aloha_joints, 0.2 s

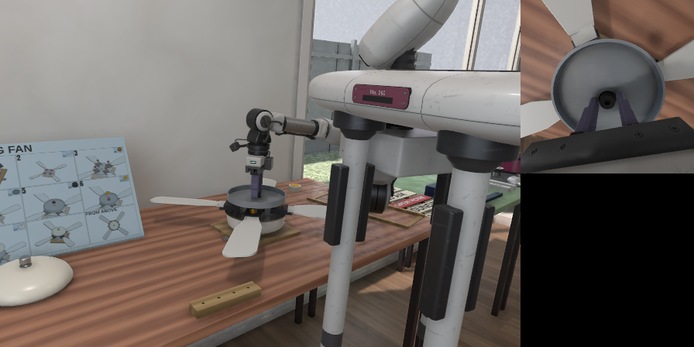R joints 35 101 -69 129 -69 98 -135, 535 181 131, 0 1 -100, 78 -62 0, 32. Torso joints 506. Base. Camera -510 637 490, 88 -39 -25, -40 -92 4
[0.614, 1.760, -1.211, 2.245, -1.196, 1.719, -2.349, 0.29, 0.506, 0.000, 0.000, 0.000]

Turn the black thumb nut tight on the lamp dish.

[0.627, 1.812, -1.236, 2.241, -1.170, 1.675, -2.046, 0.13, 0.506, 0.000, 0.000, 0.000]
